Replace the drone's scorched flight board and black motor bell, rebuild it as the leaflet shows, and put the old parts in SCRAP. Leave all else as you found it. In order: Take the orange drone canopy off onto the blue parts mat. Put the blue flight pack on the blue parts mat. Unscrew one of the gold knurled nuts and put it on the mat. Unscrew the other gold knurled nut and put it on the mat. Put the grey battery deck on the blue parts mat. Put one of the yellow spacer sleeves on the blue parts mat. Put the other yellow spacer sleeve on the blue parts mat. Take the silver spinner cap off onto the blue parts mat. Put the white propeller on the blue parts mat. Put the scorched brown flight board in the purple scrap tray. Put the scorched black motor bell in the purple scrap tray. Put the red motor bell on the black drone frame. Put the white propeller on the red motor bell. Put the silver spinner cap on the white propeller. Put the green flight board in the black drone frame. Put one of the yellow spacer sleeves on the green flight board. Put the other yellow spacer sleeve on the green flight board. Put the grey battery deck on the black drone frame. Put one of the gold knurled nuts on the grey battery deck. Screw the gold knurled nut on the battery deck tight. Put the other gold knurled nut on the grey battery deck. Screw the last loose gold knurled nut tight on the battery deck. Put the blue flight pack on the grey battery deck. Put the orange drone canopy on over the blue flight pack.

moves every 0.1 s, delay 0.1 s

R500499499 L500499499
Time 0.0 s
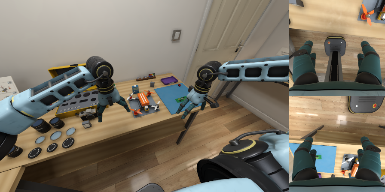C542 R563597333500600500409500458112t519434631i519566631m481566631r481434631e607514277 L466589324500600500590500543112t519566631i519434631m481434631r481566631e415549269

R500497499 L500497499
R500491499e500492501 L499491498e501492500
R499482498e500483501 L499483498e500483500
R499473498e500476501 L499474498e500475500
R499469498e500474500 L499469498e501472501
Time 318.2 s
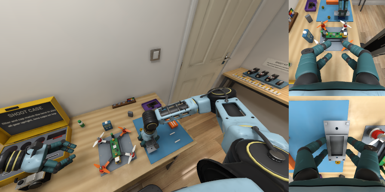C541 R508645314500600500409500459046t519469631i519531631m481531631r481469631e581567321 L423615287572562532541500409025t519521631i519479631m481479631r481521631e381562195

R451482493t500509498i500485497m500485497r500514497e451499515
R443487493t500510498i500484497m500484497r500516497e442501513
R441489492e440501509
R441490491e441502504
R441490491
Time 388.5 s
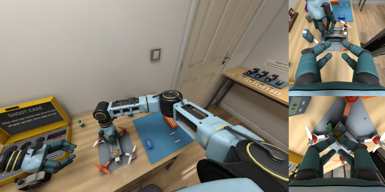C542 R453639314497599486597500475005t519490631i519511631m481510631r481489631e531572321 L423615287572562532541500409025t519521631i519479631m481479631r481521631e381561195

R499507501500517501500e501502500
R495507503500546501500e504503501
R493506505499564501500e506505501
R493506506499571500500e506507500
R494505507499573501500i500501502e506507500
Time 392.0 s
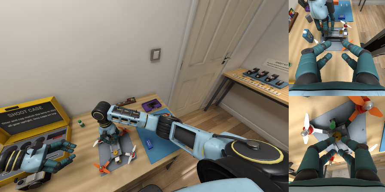C541 R455639314500599486600500505011t519489631i519516633m481510631r481489631e529595307 L423615287572562532541500409025t519521631i519479631m481479631r481521631e381561195

R501500500500496500500
R504500500500476500500i500498499
R507499501500453500500
R510499503500436500500i500499500
R510499505501430500500
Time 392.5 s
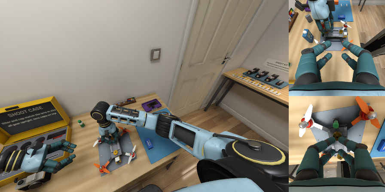C541 R456639314505599487592500538006t519489631i519511631m481510631r481489631e528593308 L423615287572562532541500409025t519521631i519479631m481479631r481521631e381561195

R509500507500429501500e498483511
R507500508500429501500e498482511
R504500509500429500500e498482510
R502499509501428500500e499484509
R500499509501428500500e500486509
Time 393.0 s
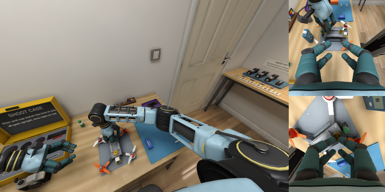C541 R459639318514599499509500600005t519489631i519511631m481510631r481489631e528587313 L423615287572562532541500409025t519521631i519479631m481479631r481521631e381561195

R498499509500428500500e502487508
R497499508500429500500e503487508
R495499507500429500500e504487508
R493499505500429500500e505487508
R492500503500428500500
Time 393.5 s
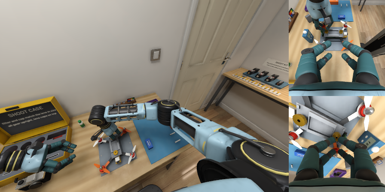C541 R457639322507599512416500554005t519489631i519511631m481510631r481489631e529580317 L423615287572562532541500409025t519521631i519479631m481479631r481521631e381561195

R492499501500428500500
R492499499500429500500
R492499497500429501500
R492499495500429501500
R494500493500428501500e505491505
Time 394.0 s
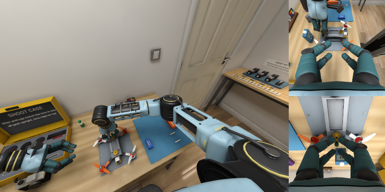C541 R452639322493599512413500451005t519489631i519511631m481510631r481489631e532576320 L423615287572562532541500409025t519521631i519479631m481479631r481521631e381561195

R495500491501428500500
R497499491501428500500
R499499490501429500500
R502499490500429501500
R504499490500428501500
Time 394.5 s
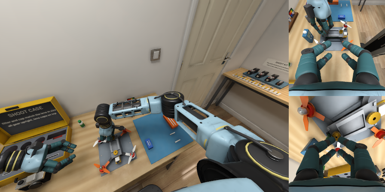C541 R450639318486599500503500400005t519489631i519511631m481510631r481489631e533573321 L423615287572562532541500409025t519521631i519479631m481479631r481521631e381561195

R506499491500428501500
R507499492501428500500e493494499
R509500493501428500500e491493499
R509501495500432500500
R507504497500453500500
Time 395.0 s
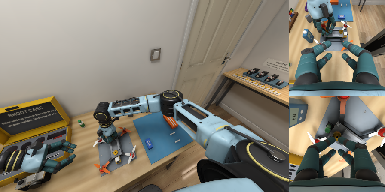C541 R452639314494599488590500457005t519489631i519511631m481510631r481489631e532572321 L423615287572562532541500409025t519521631i519479631m481479631r481521631e381561195

R504508499500480500500
R500507500500517500500
R496507502500546500500
R493506504499564501500t500501500e507506501
R493505506499571501500i500503502
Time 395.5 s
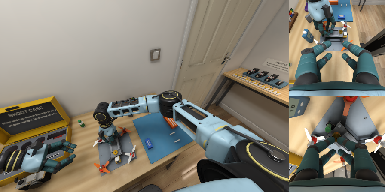C541 R452640315494599488589500455004t518488631i519508629m481510631r481489631e530572321 L423615287572562532541500409025t519521631i519479631m481479631r481521631e381562195

R494505507499572501500
R496505508499573501500t500502500i500504503
R498505509499573501500
R500505510499573501500e501506498
R502505509499573501500i500505503e500506498
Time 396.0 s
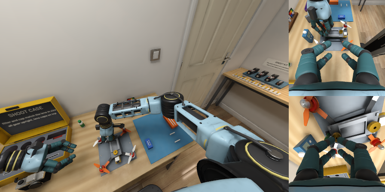C541 R450640319487599500502500400004t518488632i519508630m481510631r481489631e532574321 L423615287572562532541500409025t519521631i519479631m481479631r481521631e381562195

R505506509500573501500i500506504e498507497
R507506508500573501500t501503499e497509496
R508506506500573501500i500507504
R510506504501573501500
R511506502501573500500i500508504
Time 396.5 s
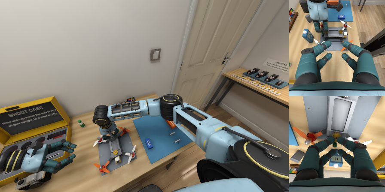C541 R452640323494599511412500452004t519488632i519508630m481510631r481489631e532576320 L423615287572562532541500409025t519521631i519479631m481479631r481521631e381562195

R511506500501573500500t500504498i500509504
R511506498500573500500e493511492
R511506496500573500500t500504498i500510504
R510506495501573499500
R508506493501573499500i500511504
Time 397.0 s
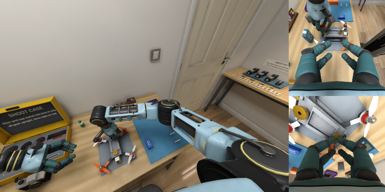C541 R456640322507599510417500556003t519489631i519508630m481510631r481489631e529581318 L423615287572562532541500409025t519521631i519479631m481479631r481521631e381562195

R507506492500573499500
R505506491500573499500i500511505e496514490
R504506491500574498500t500499501i500512505e496513491
R502506490499574498500t500498501
R500506490499573498500t500498501i500513505
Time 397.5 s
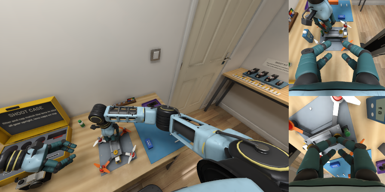C541 R458640318512599498511500599001t519491630i519509631m481510631r481489631e528586314 L423615287572562532541500409025t519521631i519479631m481479631r481521631e381562196

R498506491499573498500
R497507492499573498500t500499500i500513504
R495507494498573499500e502516488
R495506495498569499500
R497502497498549499500
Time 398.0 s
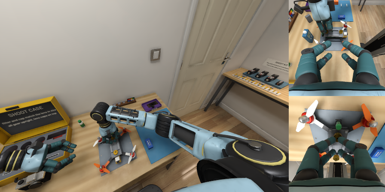C541 R455640315504599488593501536004t519490631i519510631m481510631r481489631e528593309 L423615287572562532541500409025t519521631i519479631m481479631r481521631e381562195

R499498498498526499500
R501497499
hold
Ri500496498
Ri500491497
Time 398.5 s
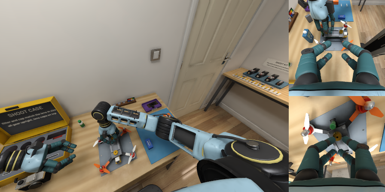C542 R455639314501599486600500505015t519490631i519521635m481510631r481489631e529595307 L423615287572562532541500409025t519521631i519479631m481479631r481521631e381561195

Ri500491497
R502500500500496500500i500494498
R505500501501476500500
R508500502501453501500
R509499503501437501500
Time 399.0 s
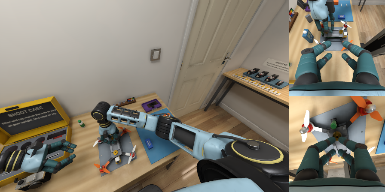C541 R455639314503599486598500520006t519490631i519511631m481510631r481489631e529595307 L423615287572562532541500409025t519521631i519479631m481479631r481521631e381561195

R509499505500430500500e497482512
R508499507500429500500e496481512
R507499508500428500500e498482511
R505499509500429500500e499484510
R503499509500429500500e500485509
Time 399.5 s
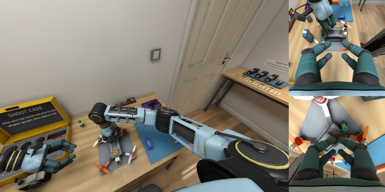C541 R459639317513599496530500595005t519490631i519511631m481510631r481489631e528588312 L423615287572562532541500409025t519521631i519479631m481479631r481521631e381562195

R500500509500429500500e500486508
R498500509500428500500e502486508
R496500508500428500500e503487508
R494499507500428501500e505486509
R493499505500429501500
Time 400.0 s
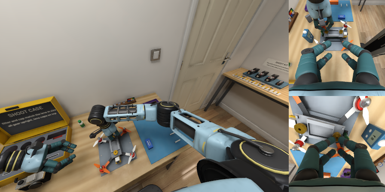C541 R457639321510599510430500571005t519490631i519511631m481510631r481489631e528582316 L423615287572562532541500409025t519521631i519479631m481479631r481521631e381561195

R492499503500429501500
R492499501501428500500
R492499499501428500500
R492499496501428500500
R493500495500429500500
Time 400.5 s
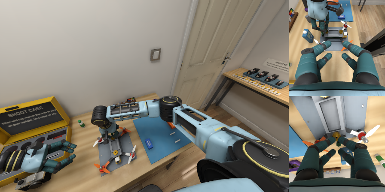C541 R453639322496599513405500470005t519490631i519511631m481510631r481489631e531577319 L423615287572562532541500409025t519521631i519479631m481479631r481521631e381562195

R494499493500429500500e504491505
R495500492500429500500e503491504
R497499491500428501500e502491504
R499499490500428501500
R502499490500428501500
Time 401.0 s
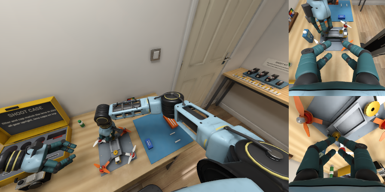C541 R450639319486599502482500402005t519490631i519511631m481510631r481489631e533574321 L423615287572562532541500409025t519521631i519479631m481479631r481521631e381561195

R504499490501429500500
R506500491501429500500
R507500491501428500500
R509500493500428500500
R509500495500432501500e492496498
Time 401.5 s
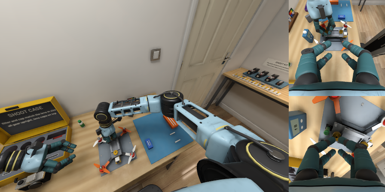C541 R452639315492599489579500439005t519490631i519511631m481510631r481489631e532572321 L423615287572562532541500409025t519521631i519479631m481479631r481521631e381561195

R508504497500453501500e493496499
R504508499500480500500e496500498
R499507501500516500500
R495507503500546500500
R493506505499564500500
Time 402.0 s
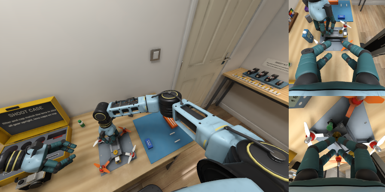C541 R453640315496599487596500472005t519489631i519510630m481510631r481489631e530571322 L423615287572562532541500409025t519521631i519479631m481479631r481521631e381562196

R493506507499571500500
R495506508499573501500e506506500
R496506508499573501500t500501500i500501502e505504500
R498505509499573501500
R500505510500572501500t500502500i500502503
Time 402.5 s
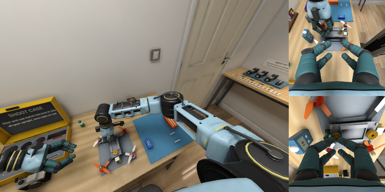C541 R450640318487599497523500403004t519488631i519509629m481510631r481489631e532574322 L423615287572562532541500409025t519521631i519479631m481479631r481521631e381562196

R502505510500573501500i500503503
R504505509500573501500i500504503
R507506508500573501500t500503499
R509506507501573501500i500505503e496508496
R510506505501573501500t500504499
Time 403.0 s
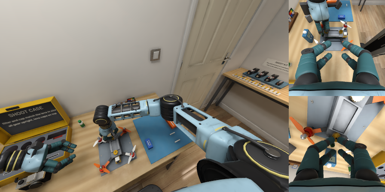C541 R451640322492599509425500434004t518488632i519508630m481510631r481489631e532576320 L423615287572562532541500409025t519521631i519479631m481479631r481521631e381562195

R511506503501573500500i500506504
R512506501501573500500
R512506499501573500500t501504498i500507503
R511506496501573499500t501505498i500507503e493512491
R510506495500573499500i500508503e493512491
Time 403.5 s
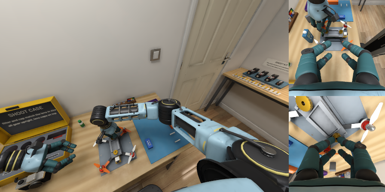C541 R455640323504599512407500536004t518489632i519509631m481510631r481489631e530580318 L423615287572562532541500409025t519521631i519479631m481479631r481521631e381562195

R508506493500573499500e493512490
R507506492500574499500e495515489
R505506490500574498500i500508504e495515489
R503506490500573498500e496515489
R502506490500573498500t500502499i500508504
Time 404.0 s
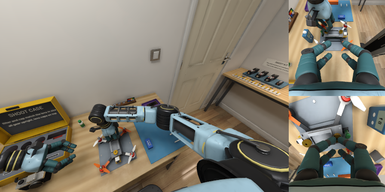C541 R458640319512599501490501599001t519492630i519509631m481510631r481489631e528585314 L423615287572562532541500409025t519521631i519479631m481479631r481521631e381562196

R500506491500573498500t500498500
R499506491499573498500t500497501i500509504
R497506492498573499500
R495507493498573499500e502516488
R494506494498569499500i500509503e502515489
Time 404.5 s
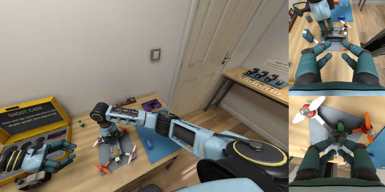C541 R456640315506599489583501556003t519490631i519510631m481510631r481489631e528592309 L423615287572562532541500409025t519521631i519479631m481479631r481521631e381562195

R496502495498549499500i500510503
R499498497498526499500
R501497499
Ri500508503
Ri500497499
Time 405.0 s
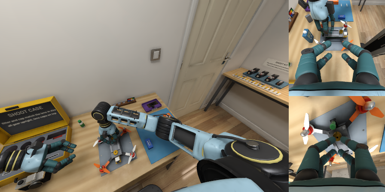C541 R455639314501599486600500505011t519490631i519517634m481510631r481489631e529596307 L423615287572562532541500409025t519521631i519479631m481479631r481521631e381561195

Ri500493498
Ri500493497
R501500499500496500500i500495498
R504500500500476500500
R507500501501453501500
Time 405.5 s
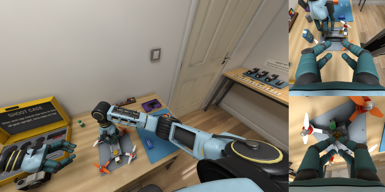C541 R455639314501599486600500508005t519490631i519511631m481510631r481489631e529596307 L423615287572562532541500409025t519521631i519479631m481479631r481521631e381561195

R510499504501436501500
R510499505500430500500
R509499507500429500500e497481512
R506499508500429500500e498481512
R504499509500429500500e499482511
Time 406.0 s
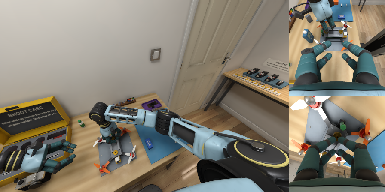C541 R458639316512599493550500586005t519490631i519511631m481510631r481489631e528590310 L423615287572562532541500409025t519521631i519479631m481479631r481521631e381562195

R502500509500429500500e500485509
R500499509500428500500e501486508
R499500509500428501500e503487509
R497499508500428501500e504487509
R495499507500429500500e504487508
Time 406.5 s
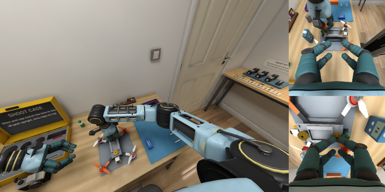C541 R458639321511599507447500585004t519490631i519511631m481510631r481489631e528583315 L423615287572562532541500409025t519521631i519479631m481479631r481521631e381561195

R493499505501429500500e504488507
R492500503500429500500e505489507
R491500501500428501500e506490507
R492500499500428500500e507492506
R492499497500428501500e506491506
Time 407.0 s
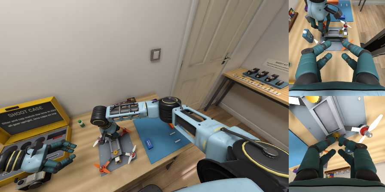C541 R454639323499599513400500492004t519490631i519511631m481510631r481489631e531578319 L423615287572562532541500409025t519521631i519479631m481479631r481521631e381562195

R493499495501429500500
R494499493501429501500
R495499491501428500500
R497499491500428500500
R499499490500428500500
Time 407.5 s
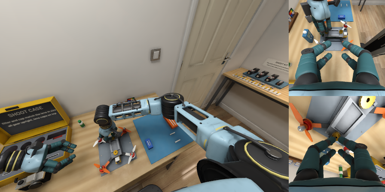C541 R450639320487599505461500408004t519490631i519511631m481510631r481489631e533575321 L423615287572562532541500409025t519521631i519479631m481479631r481521631e381561195

R502500490500429500500
R504500490500429501500e497494501
R506499491500429501500
R507499492500428501500
R509499493501428501500
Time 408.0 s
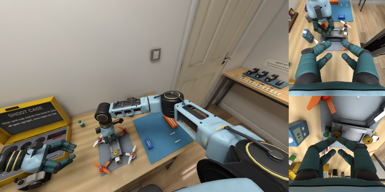C541 R451639316489599491563500423004t519490631i519511631m481510631r481489631e533573321 L423615287572562532541500409025t519521631i519479631m481479631r481521631e381562195

R509500495501432500500
R508504497500452500500
R504508498500479500500
R499508500500517500500e500503499
R495507502500546500500e504504500
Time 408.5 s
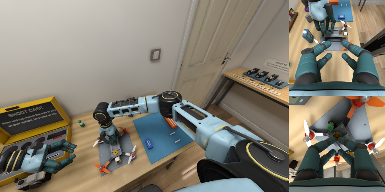C541 R453640314498599486599500484004t519490631i519511631m481510631r481489631e530572321 L423615287572562532541500409025t519521631i519479631m481479631r481521631e381562195

R493506504499564500500e506505501
R494506506499571500500t500499500e507508500
R495506508499573501500i500500501e506507500
R497506509499573501500e505508499
R499506509499573501500t500500501e503507499
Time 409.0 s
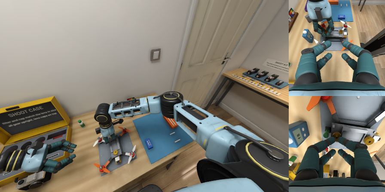C541 R450640317488599495544501410005t519489631i519510630m481510631r481489631e532573322 L423615287572562532541500409025t519521631i519479631m481479631r481521631e381562196

R501506510499573501500e501507498
R503506510499573501500i500502502e500506498
R504505510500573501500t500502500e499508496
R506505508500573501500i500504503e498510495
R508505507500573501500e496512494
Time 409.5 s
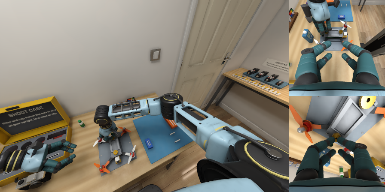C541 R451641321490599508441500419004t518488632i519508630m481510631r481489631e532575321 L423615287572562532541500409025t519521631i519479631m481479631r481521631e381562196

R510505505501573501500t501502499i500505503e495511494
R511505503501574501500i500506503e494510494
R511505501501574500500t501503499
R511505500501573500500i500508504
R510505498501573500500i500510504
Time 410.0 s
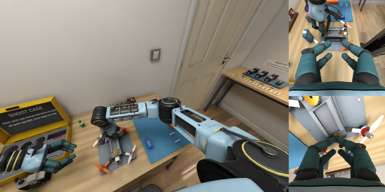C541 R455641323502599512401500515000t519489631i519506629m481510631r481489631e530579319 L423615287572562532541500409025t519521631i519479631m481479631r481521631e381562196

R510505497501573500500i500511505
R508505495501574499500i500513505
R507504493501574499500i500514506e494513490
R505504492501573499500i500516506e495512491
R503504492500573499500t501500500i500518506e497513491
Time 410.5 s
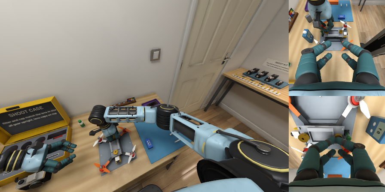C541 R458641320512599503468501595000t519490631i519504629m481510631r481489631e528585315 L423615287572562532541500409025t519521631i519479631m481479631r481521631e381562196

R502504493500573499500t500499500i500519506e498514490
R500504493500574499500i500521506e499515489
R498505493500574498500i500522506e500515489
R497504494500574498500i500523507
R496504495499574498500i500524507
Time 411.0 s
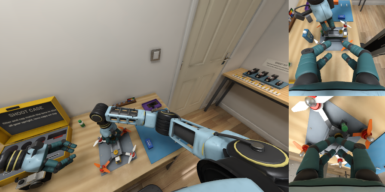C541 R457641316509599490569501572000t519489631i519505629m481510631r481489631e528591311 L423615287572562532541500409025t519521631i519479631m481479631r481521631e381562196

R496503497499570499500i500525507
R498500499499550499500i500526507
R501496499i500527507
R503496499i500525506
Ri500513502
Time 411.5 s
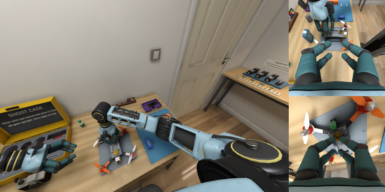C541 R454640314500599486600501506016t519489631i519522635m481510631r481489631e529596306 L423615287572562532541500409025t519521631i519479631m481479631r481521631e381562195

R501498500i500489497
Ri500482496
Ri500484496
R502499500500497500500t500494500i500497497m500506500r500494500
R505499501499476500500t500487500i500509498m500514500r500486500
